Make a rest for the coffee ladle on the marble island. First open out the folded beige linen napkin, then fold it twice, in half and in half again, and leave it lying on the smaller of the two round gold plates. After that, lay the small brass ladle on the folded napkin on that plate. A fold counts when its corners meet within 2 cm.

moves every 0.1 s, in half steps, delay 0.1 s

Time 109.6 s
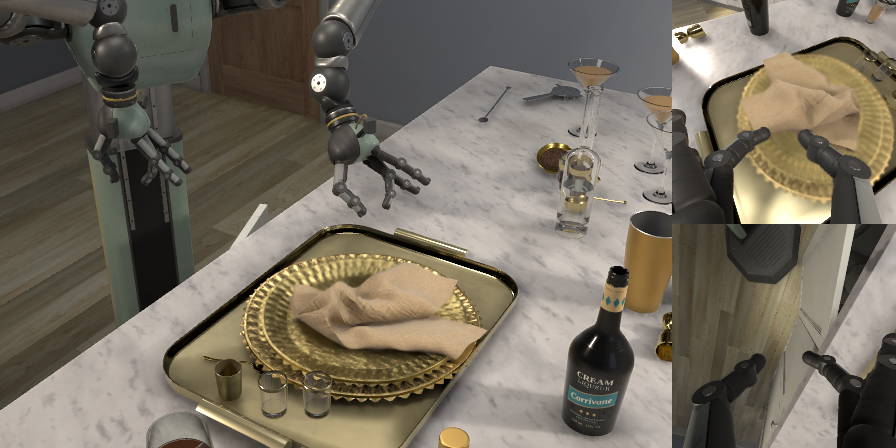C530 R407669589500600500599500487042t500469645i523603629m500529647r477599632e338573577 L524671568531572438408505460032t500526645i523398629m500476647r477399631e527593681

L593474518507530492500
L582478517505526493500
L561482510503520495500
L542486508503514498500
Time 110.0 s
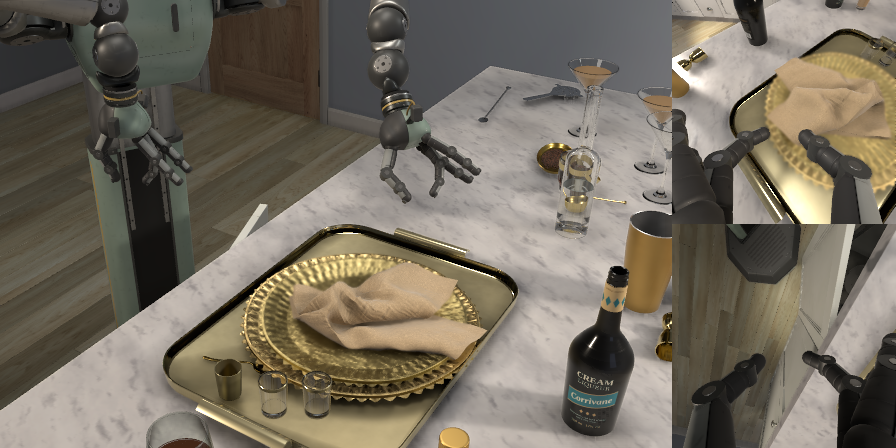C530 R407669590500600500599500487042t500469645i523603629m500529647r477599632e338573577 L544667572521573435402511481033t500526645i523398629m500476647r477399631e530593691

L518492506502508499500
hold
hold
hold
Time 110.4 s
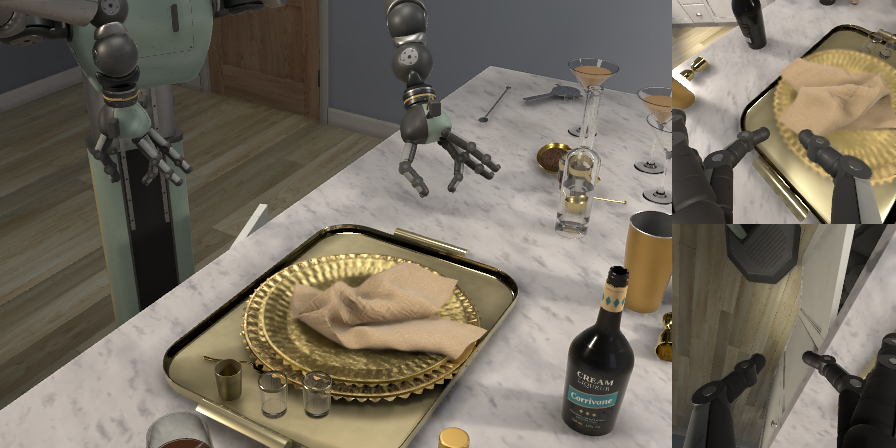C530 R407669590500600500599501487042t500469645i523603629m500529647r477599632e338573577 L548666572518574435402511486033t500526645i523398629m500476647r477399631e530593692

L497498500
hold
L495504494503498500500
L492516483506492501500
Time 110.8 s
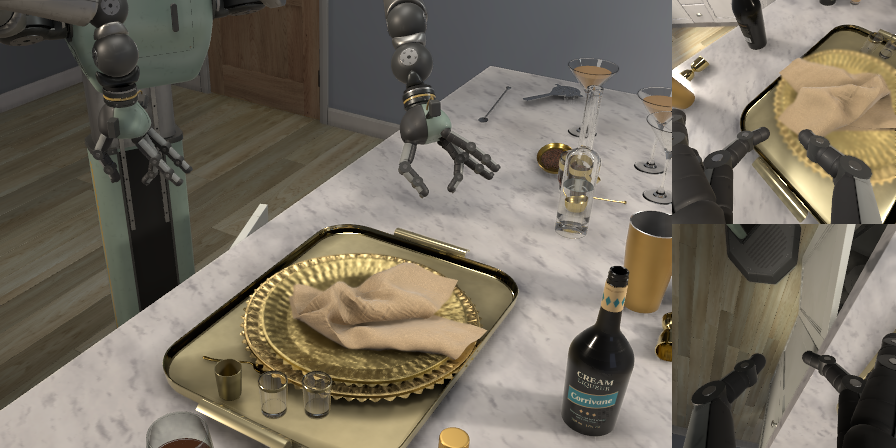C530 R407669590499600500599501487042t500469645i523603629m500529647r477599632e338573577 L547666572518574436402511485033t500526645i523398629m500476647r477399631e530593691

L488532469510486503500
L483548452517480505500e465500398
L479558440521476507500
L476562435521476507500
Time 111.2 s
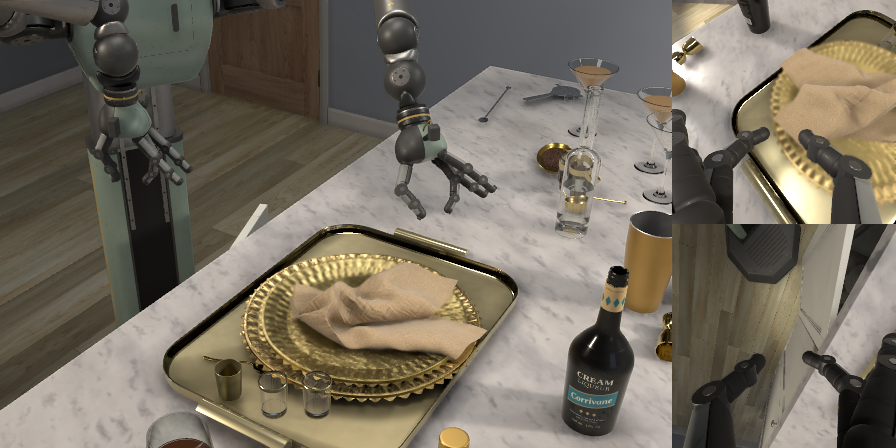C530 R407669590499600500599501487042t500469645i523603629m500529647r477599632e338573577 L545676562523582448404510473033t500526645i523398629m500476647r477399631e523594671

L480562442519476505500
L483556452515480503500
L491546466510486503500
L498542478
